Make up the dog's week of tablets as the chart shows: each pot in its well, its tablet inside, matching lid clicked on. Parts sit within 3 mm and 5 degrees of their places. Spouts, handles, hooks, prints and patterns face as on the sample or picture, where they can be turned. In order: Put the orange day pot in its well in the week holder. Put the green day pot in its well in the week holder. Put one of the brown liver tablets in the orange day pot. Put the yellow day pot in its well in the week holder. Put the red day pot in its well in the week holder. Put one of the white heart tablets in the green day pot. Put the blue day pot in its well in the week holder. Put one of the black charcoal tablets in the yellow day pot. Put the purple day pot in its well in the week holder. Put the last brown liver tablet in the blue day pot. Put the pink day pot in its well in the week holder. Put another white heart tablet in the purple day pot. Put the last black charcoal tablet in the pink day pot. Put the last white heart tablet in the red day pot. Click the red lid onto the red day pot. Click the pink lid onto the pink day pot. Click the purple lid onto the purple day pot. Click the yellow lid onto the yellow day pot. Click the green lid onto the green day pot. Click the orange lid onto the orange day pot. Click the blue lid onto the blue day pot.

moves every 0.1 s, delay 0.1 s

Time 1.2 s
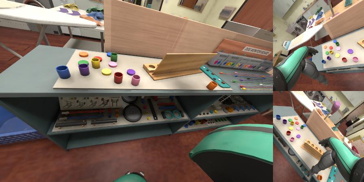C544 R568484322500600500449500586096t515488623i521606624m504606625r487607622l472604602e616495255 L481484307501600500551499414096t515512623i521394624m504394625r487393622l472396602e441478234 E468526

hold
B501497498
B503490494
B505480488
B508470481
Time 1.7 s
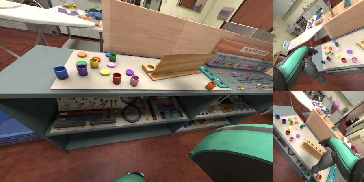C543 R568484322501600500449500586096t515488623i521606624m504606625r487607622l472604602e616496255 L481484307501600500551500414096t515512623i521394624m504394625r487393622l472396602e441478233 E468526

R504502503 B510460475
L503500502 B512452470
B514444465
B515439461
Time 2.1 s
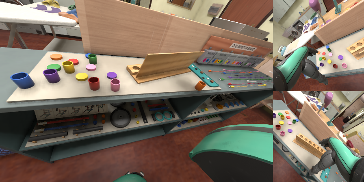C544 R568484322500600500449501586096t515488623i521606624m504606625r487607622l472604602e614495254 L481484307501600500551499414096t515512623i521394624m504394625r487393622l472396602e438478231 E468526

B516434458
B516431457
B517429456
B517429456
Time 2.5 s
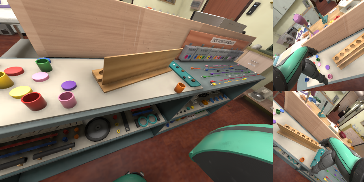C544 R568484322500600500449501586096t515488623i521606624m504606625r487607622l472604602e613495254 L481484307501600500551499414096t515512623i521394624m504394625r487393622l472396602e438478230 E468526

B517431456
B516434458
B515439461
B513445466
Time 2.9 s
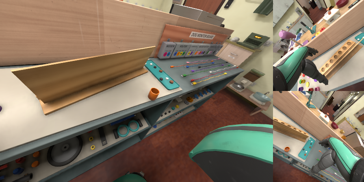C544 R568484322500600499449501586096t515488623i521606624m504606625r487607622l472604602e613495254 L481484307500600499550499414096t515512623i521394624m504394625r487393622l472396602e438478230 E468526

B511453471
B510462476
B508472481
B505481488
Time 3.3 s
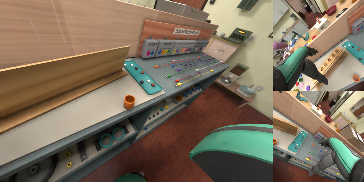C544 R568485322500600499449500586096t515488623i521606624m504606625r487607622l472604602e614495254 L481484307500600499550499414096t515512623i521394624m504394625r487393622l472396602e439478232 E468526

B502491495
hold
hold
hold
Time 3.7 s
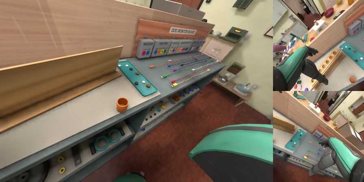C544 R568484322500600499449500586096t515488623i521606624m504606625r487607622l472604602e616496255 L481484307500600500551499414096t515512623i521394624m504394625r487393622l472396602e441478234 E468526

hold
hold
hold
hold
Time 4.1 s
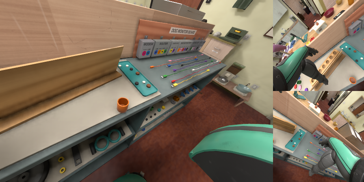C544 R568484322500600499449501586096t515488623i521606624m504606625r487607622l472604602e616495255 L481484307500600500551499414096t515512623i521394624m504394625r487393622l472396602e441478234 E468526

hold
R501495498e502499504 L501495498e500500504
R502488497e504496507 L502488497e501498507
R502480497501500501500e506488507 L502480497501500501500e502492507
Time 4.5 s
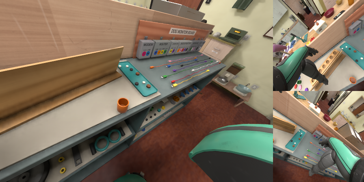C543 R568484322500600500449500586096t515488623i521606624m504606625r487607622l472604602e616497256 L481484307501600500551500414096t515512623i521394624m504394625r487393622l472396602e441479235 E468526

R502475497e506480505 L502475497e505488506
R501470497e504473503 L502470497e509484504
R500472499e503473502 L500472499e509483503
R499476500e504474500 L500477500e506483501
